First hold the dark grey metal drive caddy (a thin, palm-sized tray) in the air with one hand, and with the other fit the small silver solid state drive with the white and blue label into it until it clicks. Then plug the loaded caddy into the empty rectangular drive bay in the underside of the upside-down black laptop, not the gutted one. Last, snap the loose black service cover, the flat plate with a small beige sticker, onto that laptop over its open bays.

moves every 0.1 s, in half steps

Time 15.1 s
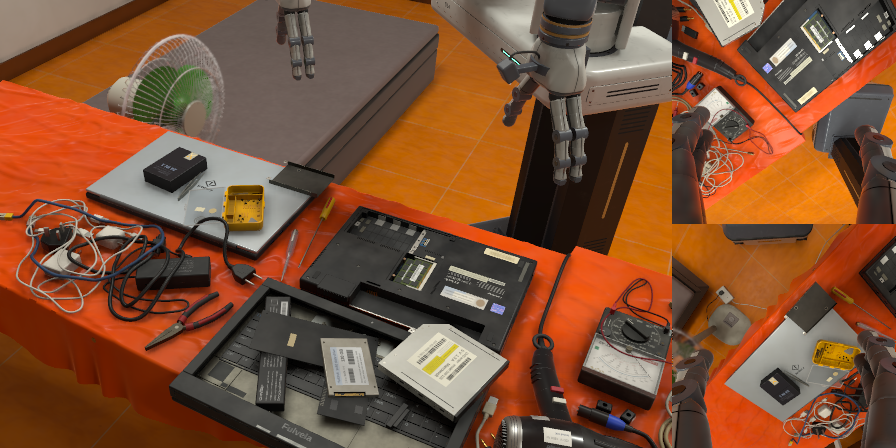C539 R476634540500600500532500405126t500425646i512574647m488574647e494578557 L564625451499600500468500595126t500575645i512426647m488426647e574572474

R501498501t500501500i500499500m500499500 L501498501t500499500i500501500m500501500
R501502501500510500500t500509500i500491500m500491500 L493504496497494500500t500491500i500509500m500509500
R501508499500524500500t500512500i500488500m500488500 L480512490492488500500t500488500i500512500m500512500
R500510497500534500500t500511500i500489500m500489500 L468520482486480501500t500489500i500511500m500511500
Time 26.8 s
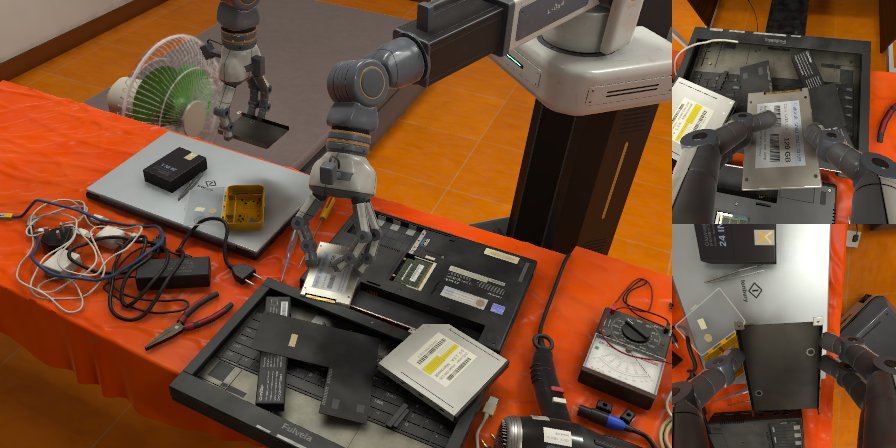C539 R455660524499600500549501587067t500455645i512539647m488539647e474600541 L495660432486582444408510538037t500527645i512485644m488462647e522610482

R503496503 L491472554511534494500
L491472554511534494500
L490472556510536495500
L490472556508536497500
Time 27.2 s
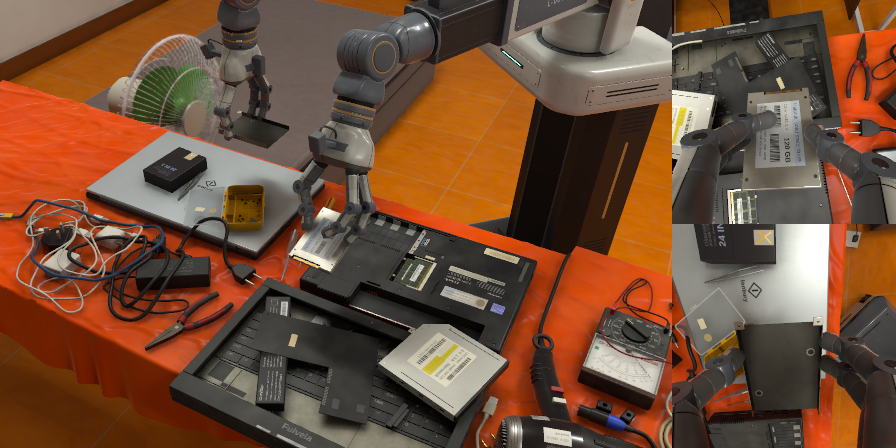C539 R455660524499600500549501587067t500455645i512539647m488539647e475600541 L492655444476586456422510562037t500527645i512485644m488462647e526603487

L491474554508536497500
L490472553508536497500
L490474556507536498500
L490474556507536501500
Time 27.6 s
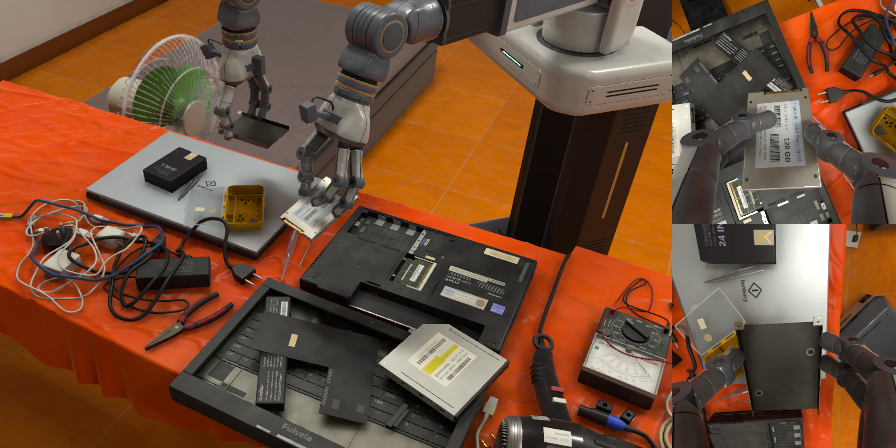C539 R455660524499600500549501587067t500455645i512539647m488539647e475600541 L489651454468589467439508579037t500527645i512485644m488462647e528598491

L491476554507536501500
L491480554506536503500
L490484556504538504500
L490486556504538504500
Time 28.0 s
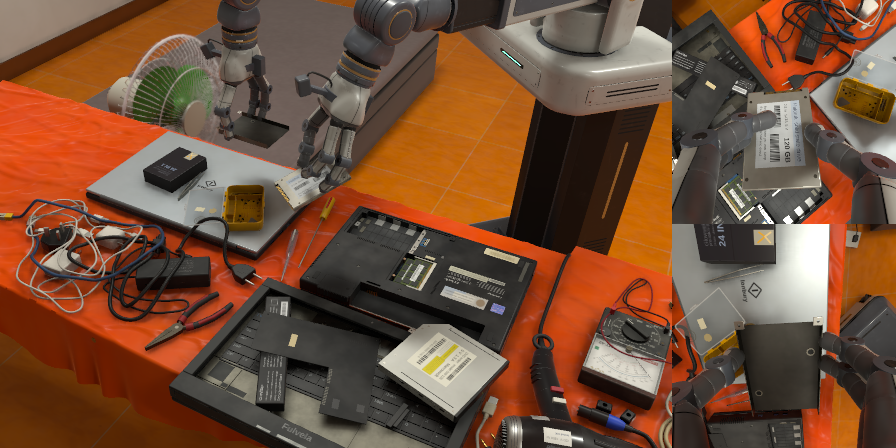C539 R455660524499600500549501587067t500455645i512539647m488539647e475600541 L486646468458589482466503594037t500527645i512485644m488462647e531595495

L490490553504536504500
L490492553503536506500
L491494554502536507500
L490496556502536510500
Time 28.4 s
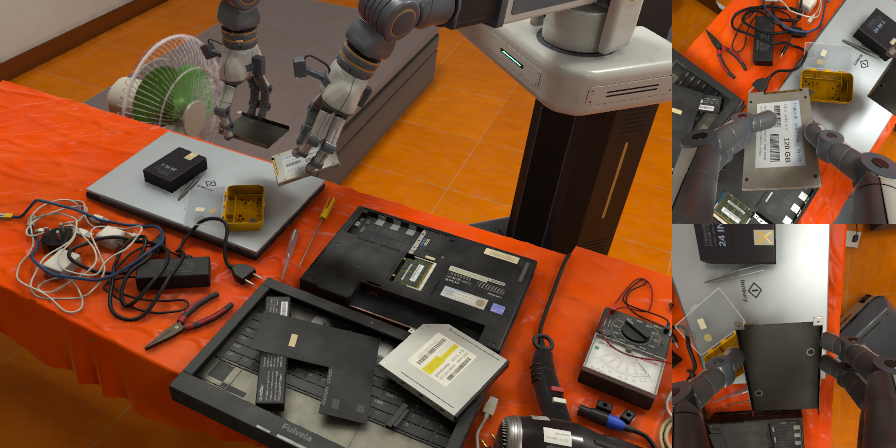C539 R455660524499600500549501587067t500455645i512539647m488539647e475600541 L484645478452588494490501599037t500527645i512485644m488462647e533594498

L490498556502536510500
L491498554502536510500
L491498554500536511500
L491498554499534513500
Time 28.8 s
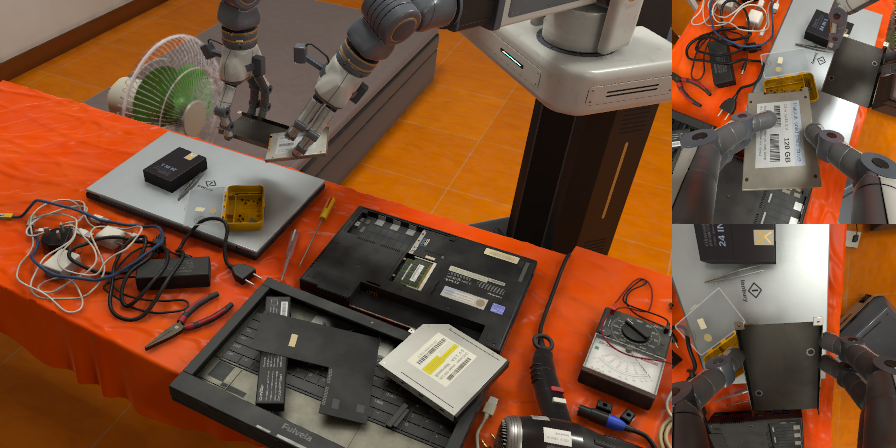C539 R455660524499600499549501587067t500455645i512539647m488539647e475600541 L481646492445583510520501598037t500527645i512485644m488462647e534596501

L490496556499534513500
L488496554499534516500
L488498551499534516500
L489500547498534517500
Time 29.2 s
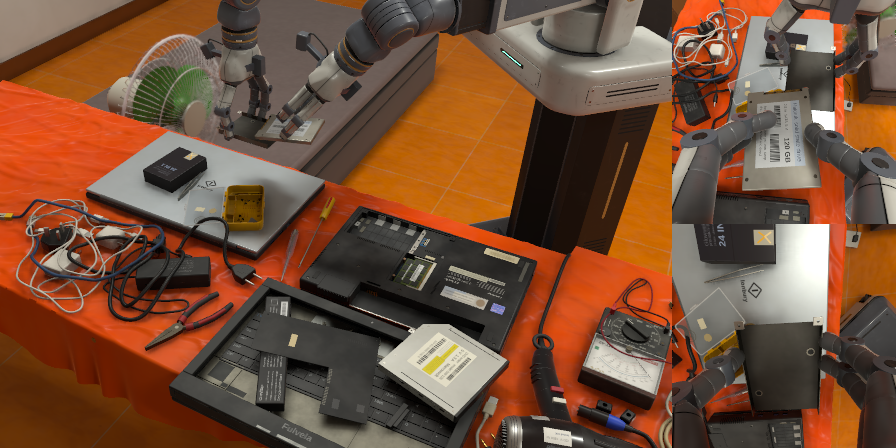C539 R455660524499600499549501587067t500455645i512539647m488539647e475600541 L478646502441578522541505591037t500527645i512485644m488462647e535599504

L488500543498532517500
L484502545499524513500
L475506545500514508500
L466510540500506506500
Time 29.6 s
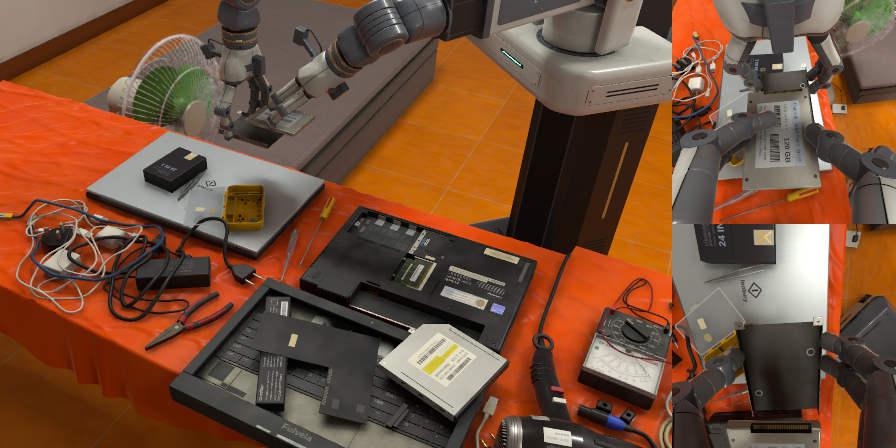C539 R455660524499600499549501587067t500455645i512539647m488539647e475600541 L473647513438572532556511582037t500527645i512485644m488462647e533603507

L464510530
L477506517
hold
hold
hold
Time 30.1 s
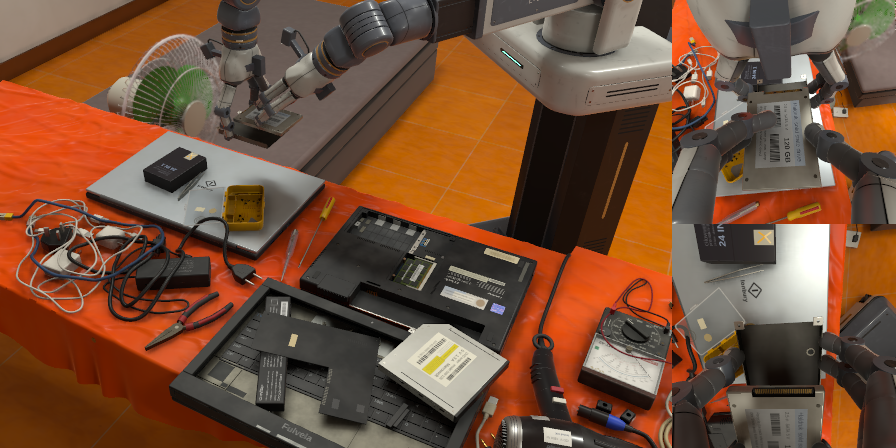C539 R455660524499600499549501587067t500455645i512539647m488539647e475600541 L469649516438571533556511582037t500527645i512485644m488462647e528605509

L499504504
L495512509499498499500
L495516512
L495514512499498499500
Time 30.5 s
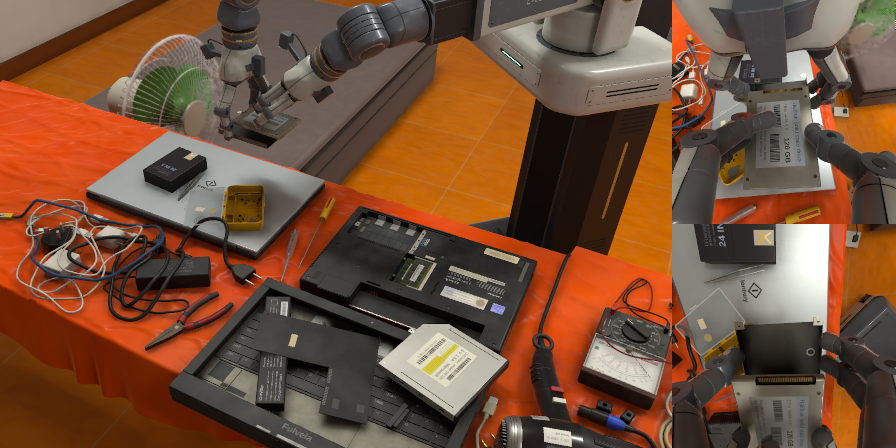C539 R455660524499600499549501587067t500455645i512539647m488539647e475600541 L468651517438572532556511582037t500527645i512485644m488462647e527606511

L493514510
L495514509500498500500
L497508506
hold
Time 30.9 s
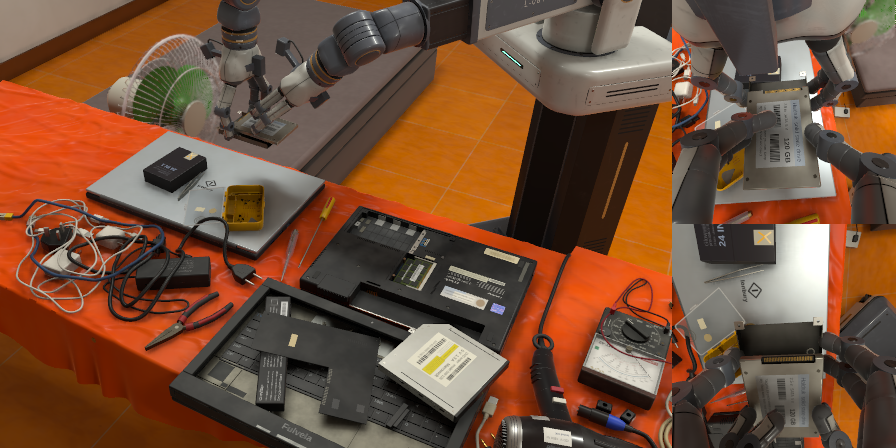C539 R455660524499600499549501587067t500455645i512539647m488539647e475600541 L466655519438572531555511583037t500527645i512485644m488462647e526609512

hold
hold
L500498503498500496500
L497502503497500494500
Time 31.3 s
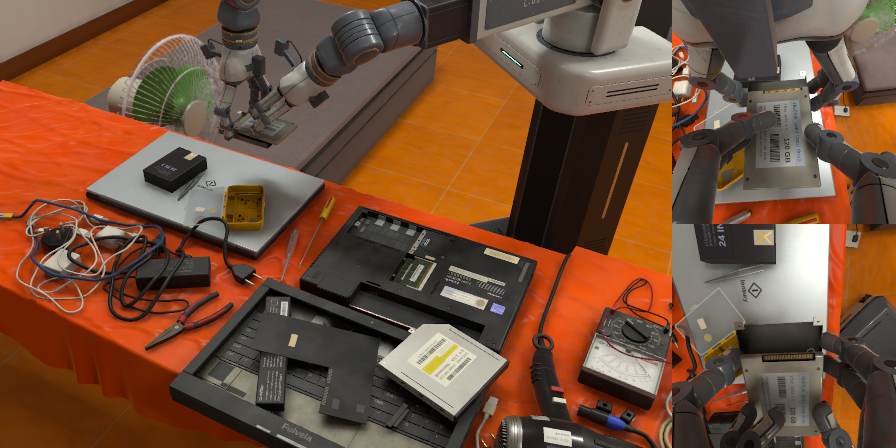C539 R455660524499600499549501587067t500455645i512539647m488539647e475600541 L466655519440574530555511583037t500527645i512485644m488462647e526609513

L496502504497500494500
L496502504497500494500
L497502503495500493500
L497502503496500496500
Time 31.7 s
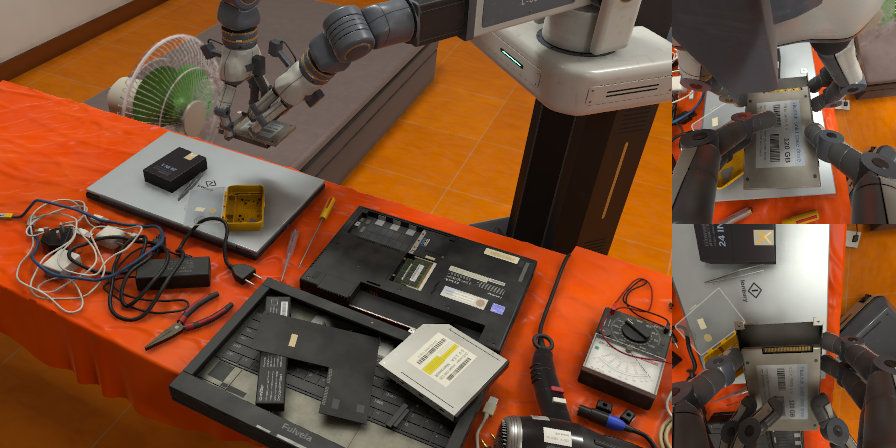C539 R455660524499600499549501587067t500455645i512539647m488539647e475600541 L465656519443577528555511583037t500527645i512485644m488462647e523608514

L497500503497500497500
hold
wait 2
Lt500490497i500498501m500516497
Lt500499499i500489502m500509498
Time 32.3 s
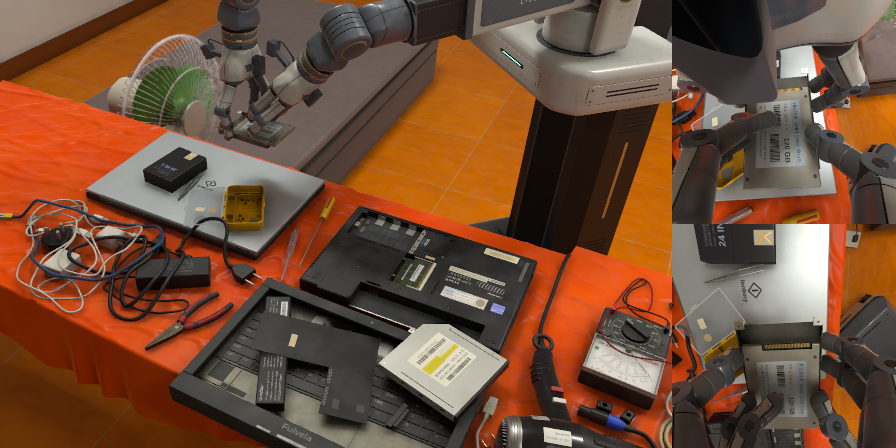C539 R455660524499600499549501587067t500455645i512539647m488539647e475600541 L464657520444578528555511583037t500527645i512485644m488462647e522608514

Lt500509501i500479503m500502499
Lt500512500i500478502m500499499
Lt500512501i500485501m500497500
Lt500506500
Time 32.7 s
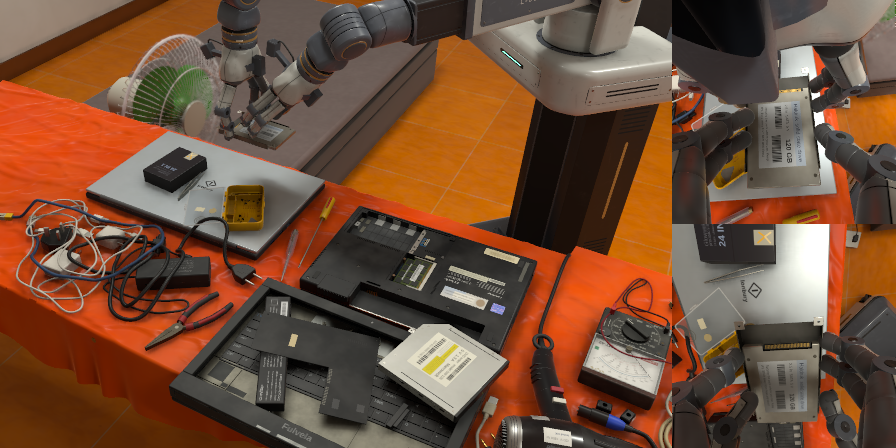C539 R455660524499600499548501587067t500455645i512539647m488539647e475600541 L464657520444578528555511583058t500538645i512464647m488462646e522608514

Lm500499500
hold
L510494498
L522488491
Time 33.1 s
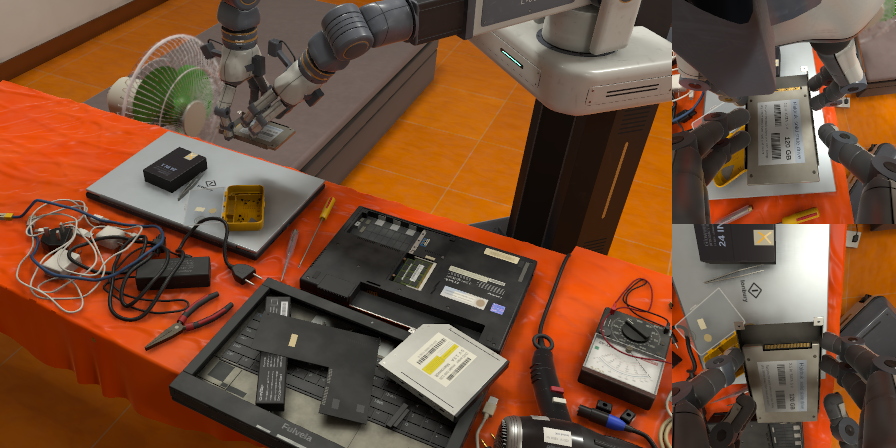C539 R455660524499600500549501587067t500455645i512539647m488539647e475600541 L466656519444578528556511582062t500540645i512461647m488461647e522608514

L535488480
L543496471
L545502471
L544504473
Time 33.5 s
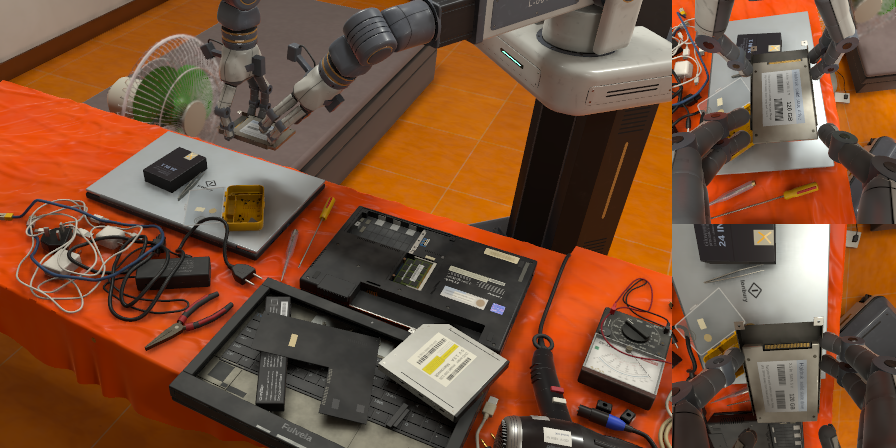C539 R455660524499600500549501587067t500455645i512539647m488539647e475600541 L475656513443578528555511583062t500540645i512461647m488461647e530607510

L533502479
L517500491
hold
Ri500477495m500477495
hold
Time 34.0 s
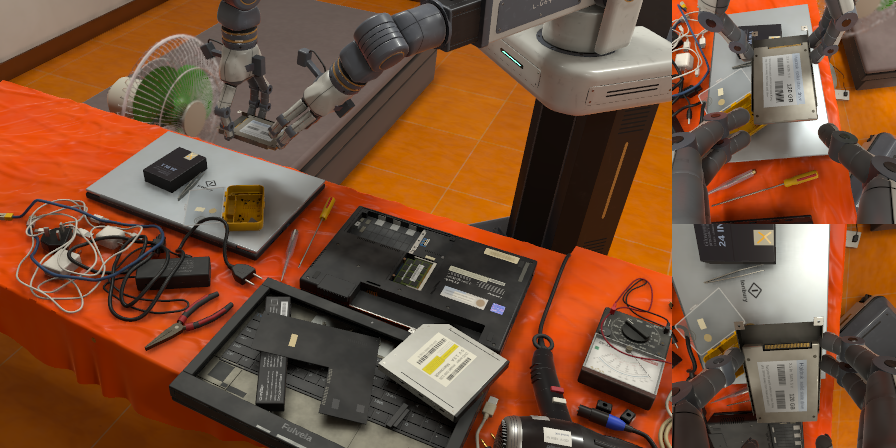C539 R455660524499600500549501587067t500455645i512539647m488539647e475600541 L478656511444578528555511582062t500540645i512461647m488461647e533608508

L501500501t500495500i500505500m500505500
L501506501
L500512500t500495500i500505500m500505500
L499514501t500495500i500505500m500505500
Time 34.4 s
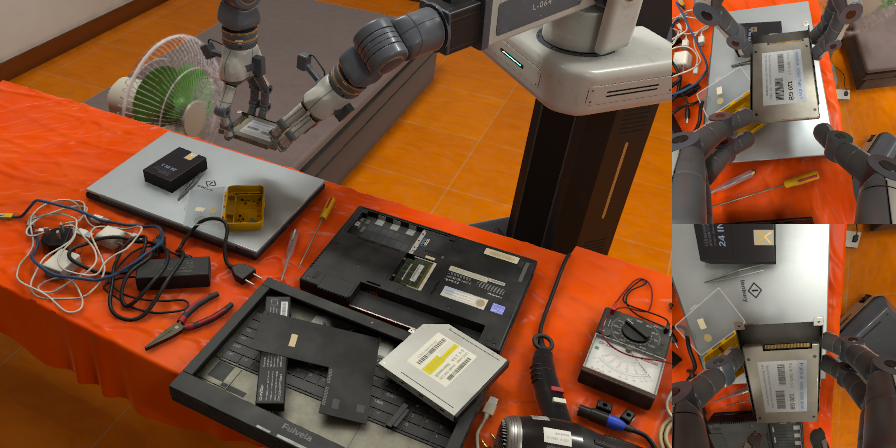C539 R455660524498600500549501587067t500455645i512539647m488539647e475600541 L477659511444578528555511583052t500535645i512466647m488466647e533609508

L499510504t500498500i500502500m500502500
L496506507t500493499i500505499m500505499
L492502506t500498500i500502500m500502500
L492498506t500493499i500506499m500506499
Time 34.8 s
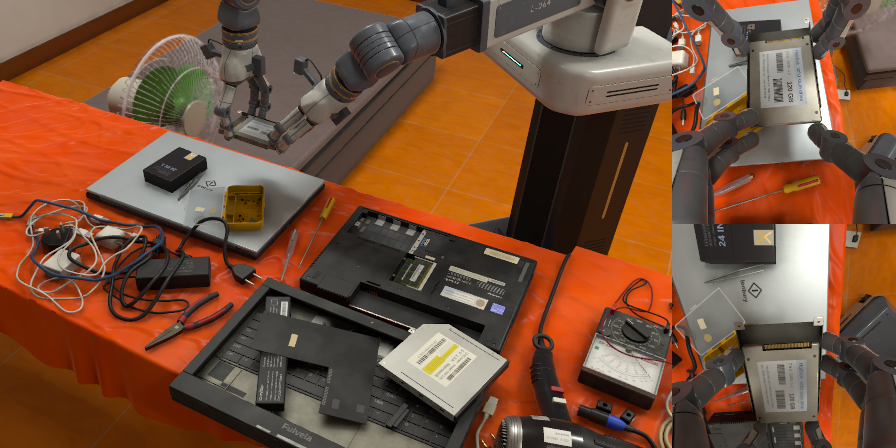C539 R455660524498600500549501587067t500455645i512539647m488539647e475600541 L476660512444578528556511582044t500531645i512470646m488470646e532611509

L492496506t500501500i500500501m500500501
L490496507i500499500
L490496507
L490496507t500502501i500499500m500499500
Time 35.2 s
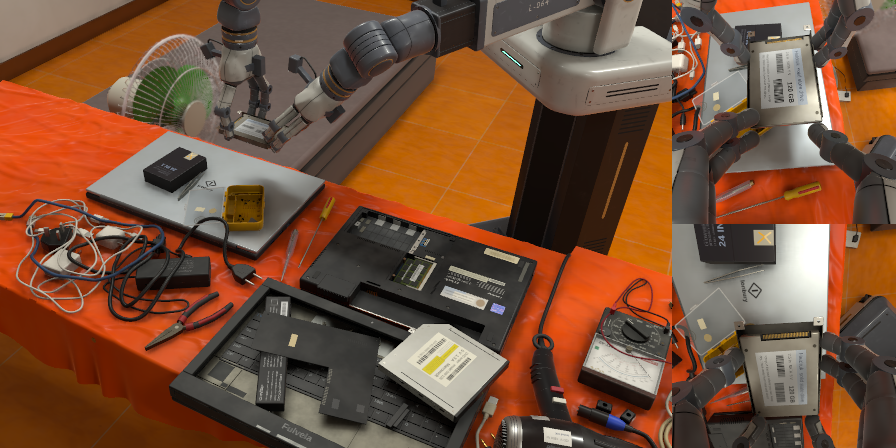C539 R455660524499600500548501587067t500455645i512539647m488539647e475600541 L474660513444578528555511583044t500531645i512470646m488470647e530611509

L490498507
L492498506
L495496506
hold
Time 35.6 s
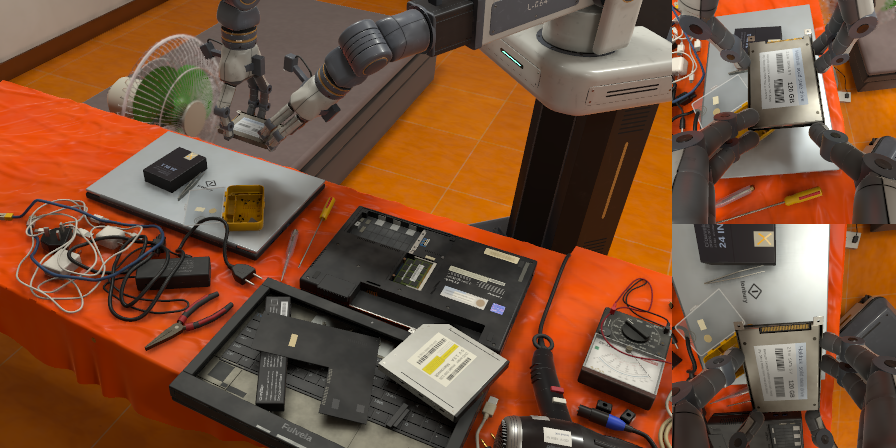C539 R454660524498600500548501588067t500455645i512539647m488539647e474600541 L472660514444578528556511582045t500531646i512470647m488470647e528611510

hold
hold
L513498495498508511500t500495500i500505500m500505500
L524500489492518523500
R503496500500502500500 L528502487491522527500t500497500i500502500m500502500
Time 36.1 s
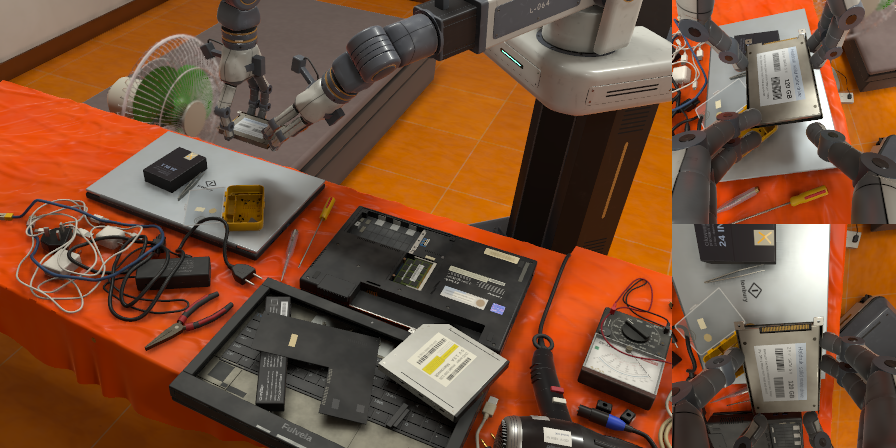C539 R455660524499600500548501588067t500455645i512539647m488539647e475600541 L474660513440574530560518578038t500528646i512473647m488473647e532613508

L522502491490524529500t500492498i500506499m500506499
L515500495489522530500t500499500i500501500m500501500
L508500500489520530500m500501500
L506500500487520529500
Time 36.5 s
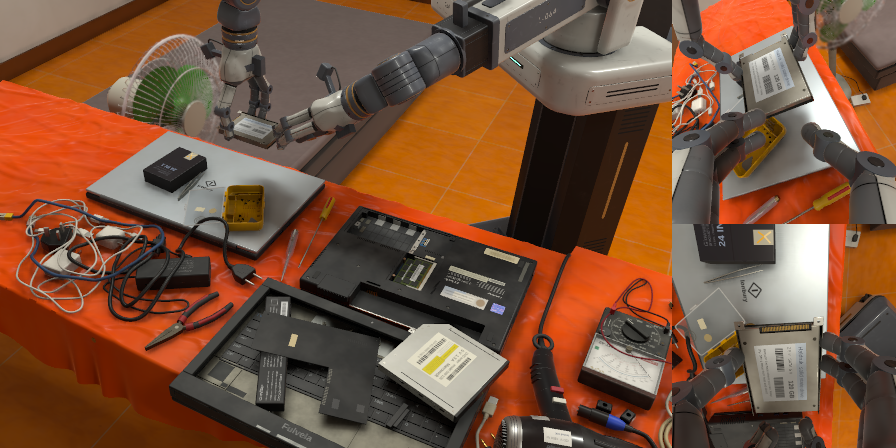C539 R455660524499600500549501587067t500455645i512539647m488539647e475600541 L477661511431564534566535567032t500524645i512476646m488476646e540618505

L504502498487520529500
L503502500487518529500
L504500501486516530500
L504500501486516530500
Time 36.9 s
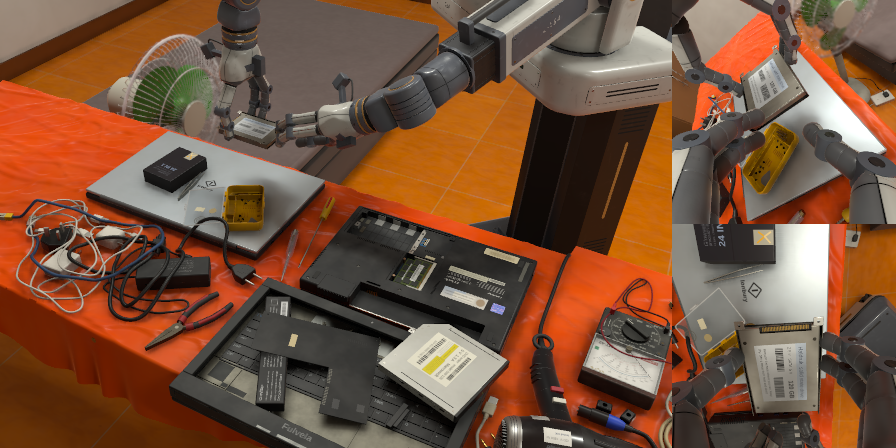C539 R455660524499600500549501587067t500455645i512539647m488539647e475600541 L477661511422549539563558551034t500526646i512475646m488475647e544625503

L503502500486516530500
L503502500484514532500
L504502501484512532500
L503500503483512530500
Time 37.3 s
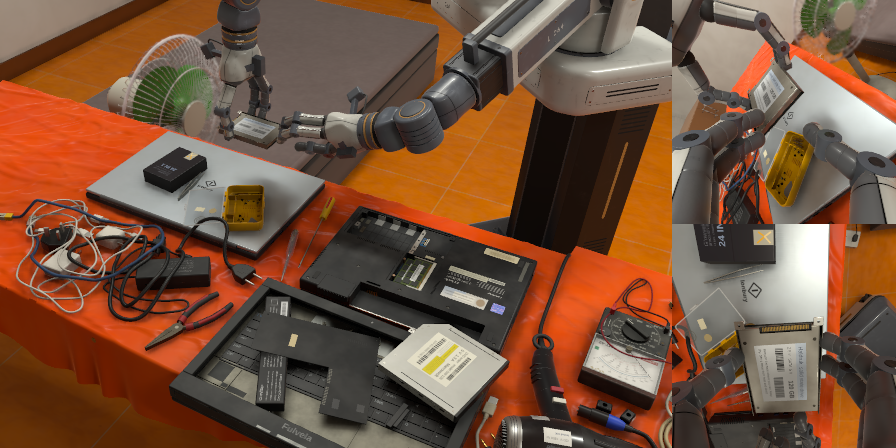C539 R455660524499600500549501587067t500455645i512539647m488539647e475600541 L478662511417535543552577538034t500526646i512475646m488475647e546632501

L501502501482510532500
L501502501483510533500
L501502501483508533500
L500500503482506532500
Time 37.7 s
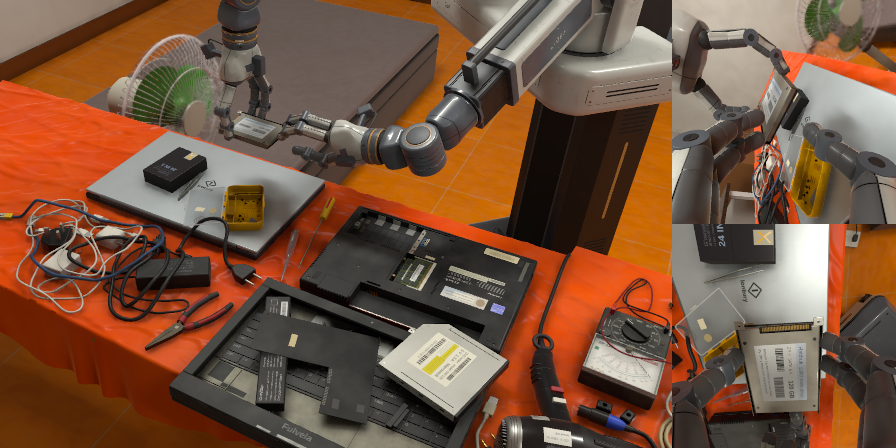C539 R455660524499600500549501587067t500455645i512539647m488539647e475600541 L478662511413520545533591523034t500526646i512475646m488475647e548640500

L502500504482506532500
L503502503483506533500
L500502503482504532500
L496500504484502529500
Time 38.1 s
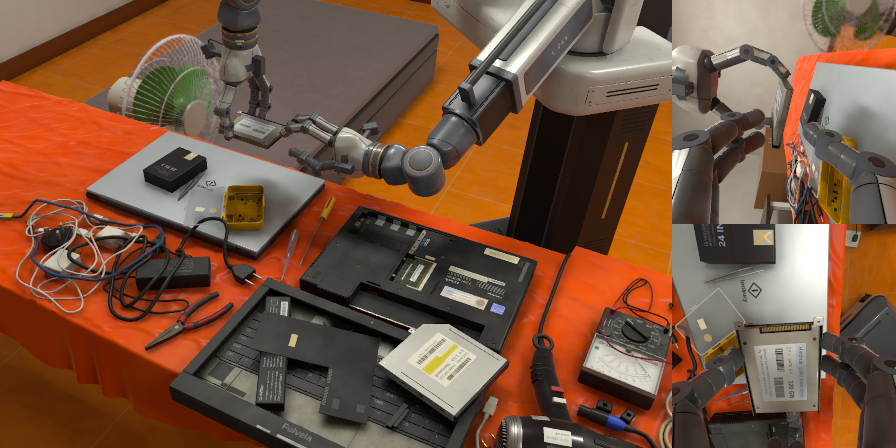C539 R455660524499600500549501587067t500455645i512539647m488539647e475600541 L478663511412505547510599509034t500526646i512475646m488475647e548648499

L489500509488500522500
L477500514493500513500
L467498521
L463498523
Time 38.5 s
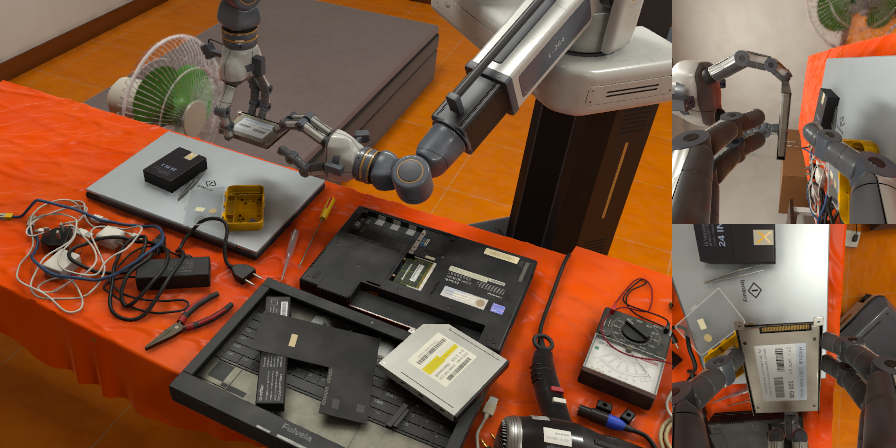C539 R455660524499600500549501587067t500455645i512539647m488539647e475600541 L473663514412498547500600504034t500526646i512475646m488475647e543652500

L465496520
L481496512
L495496506
hold
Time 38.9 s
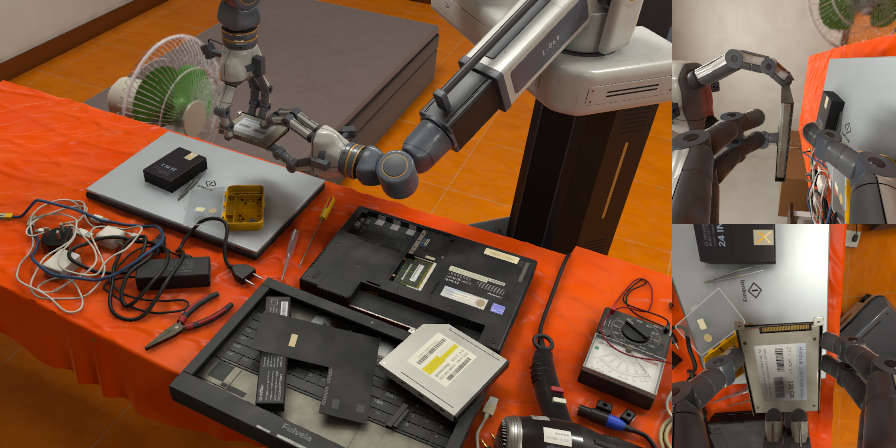C539 R455660524499600500549501587067t500455645i512539647m488539647e475600541 L468663516412498547500600504034t500526646i512475646m488475647e539652502

hold
Lt500495500i500504500m500504500
Li500505500m500505500
Lt500495500m500505500
Lt500495500i500505500m500505500
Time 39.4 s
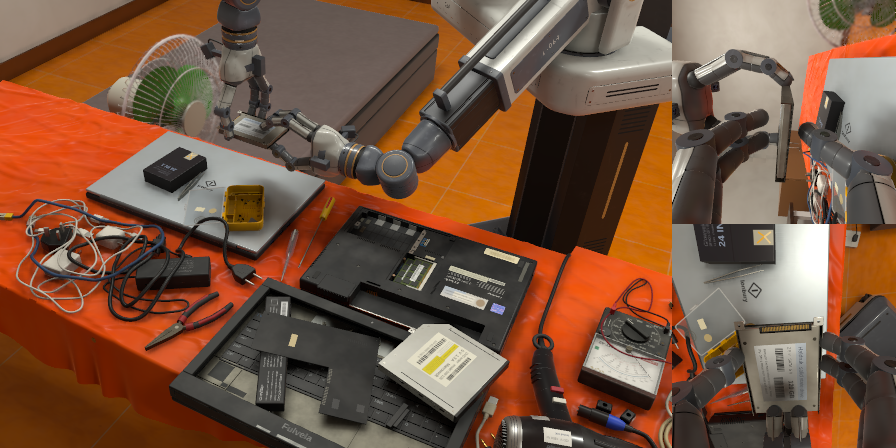C539 R455660524499600500549501587067t500455645i512539647m488539647e475600541 L468663516412498547500600504025t500521646i512479646m488479647e539652502

Lt500495500i500505500m500505500
Lt500495500i500505500m500505500
Lt500495500i500505500m500505500
Lt500495500i500505500m500505500
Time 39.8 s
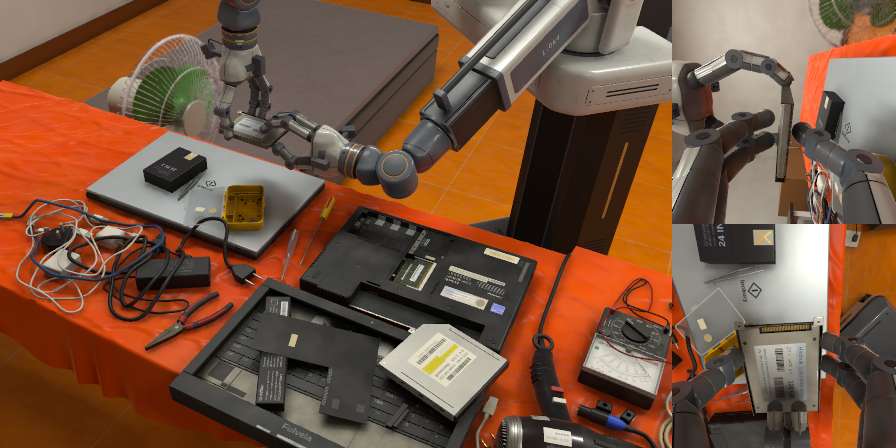C539 R455660524499600500549501587067t500455645i512539647m488539647e475600541 L468663516412498547500600504014t500515646i512484647m488485647e539652502

Lt500495500i500505500m500505500
Lt500495500i500505500m500505500
Lt500495500i500505500m500505500
Lt500500499i500505500m500501500
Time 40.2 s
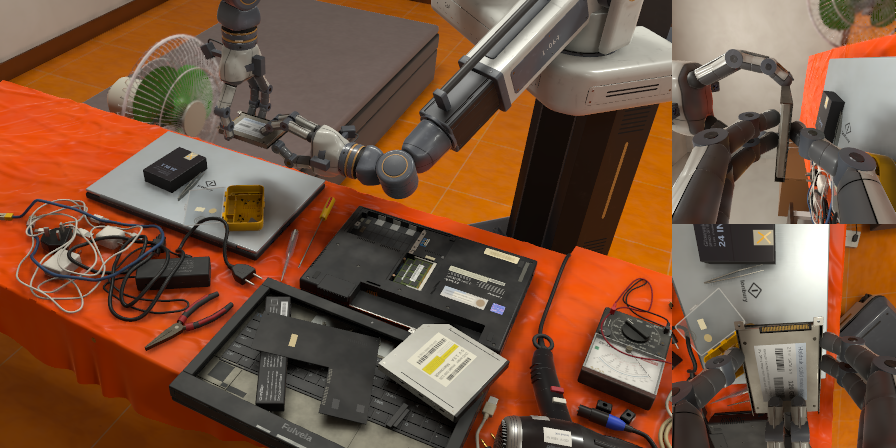C539 R455660524499600500549501587067t500455645i512539647m488539647e475600541 L468663516412498547500600504005t500511646i512489647m488489647e539652502

Lt500496498i500503499m500504498
Lt500489495i500506497m500508496
Lt500483492i500510495m500512495
Lt500483492i500511495m500512495
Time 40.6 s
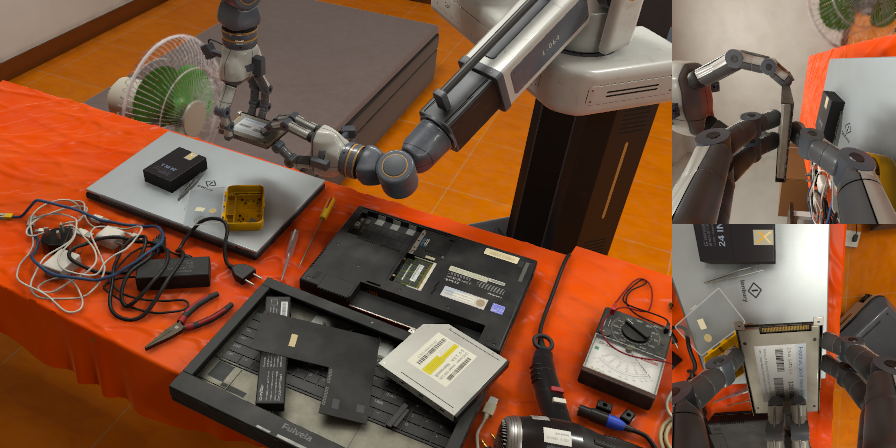C539 R455660524499600500549501587067t500455645i512539647m488539647e475600541 L468663516412498547500600504003t500510646i512491646m488490647e539652502

Lt500483492i500511495
hold
hold
Lt500492497i500506498m500506498
Lt500501500i500501500m500501500
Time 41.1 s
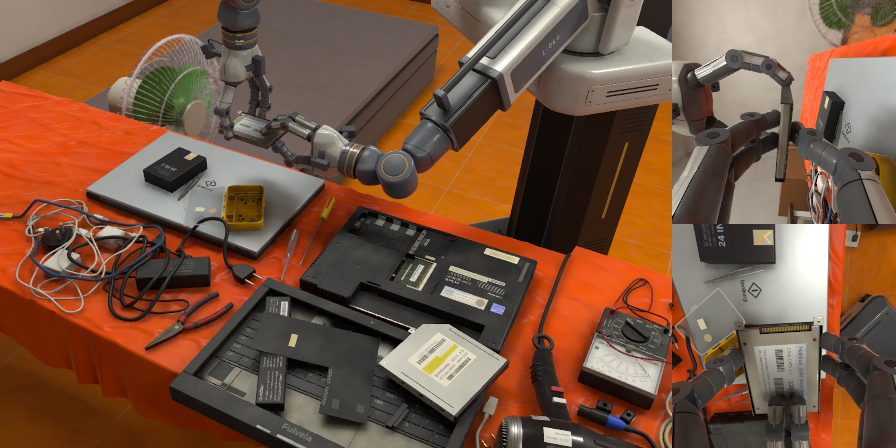C539 R455660524499600500549501587067t500455645i512539647m488539647e475600541 L468663516412498547500600504003t500510646i512490646m488490647e539652502

Lt500501500i500499500m500499500
Lt500502500i500497500m500497500
Lt500503500i500496500m500496500
Lt500508500i500492500m500492500
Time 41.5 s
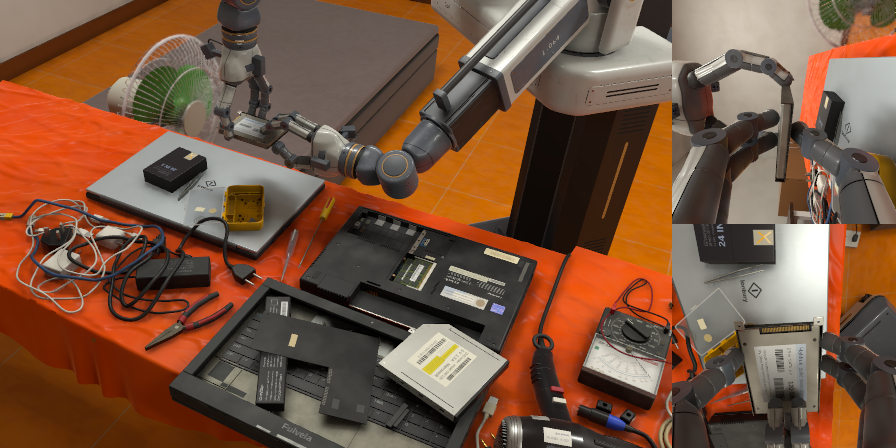C539 R455660524499600500549501587067t500455645i512539647m488539647e475600541 L468663516412498547500600504010t500514646i512487647m488487647e539652502

Lt500515500i500485500m500485500
Lt500521500i500478500m500478500
Lt500525499i500474500m500474500
Lt500519499
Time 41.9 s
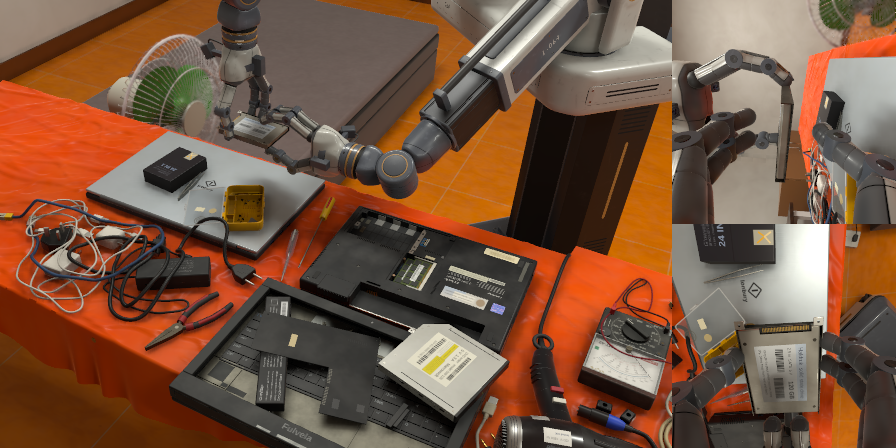C539 R455660524499600500549501587067t500455645i512539647m488539647e475600541 L468663516412498547500600504059t500539646i512463647m488462647e539652502

Li500488499
hold
Li500498500
hold
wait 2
